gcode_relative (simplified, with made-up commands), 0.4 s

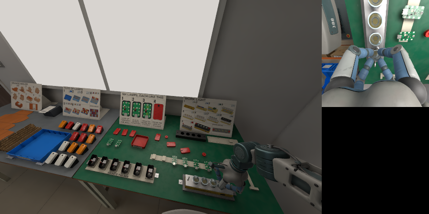R 300 -103 95, 0 0 -100, 69 -72 0, 23, tips 0 -20 157, 22 0 157, 0 22 157, -20 0 157. Base. Camera 27 176 712, 81 13 -57, 15 -99 0

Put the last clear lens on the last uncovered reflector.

G91 G1 X-1.4 Y0.2 Z-12.6 A0.0 B0.0 C0.0 S7.6
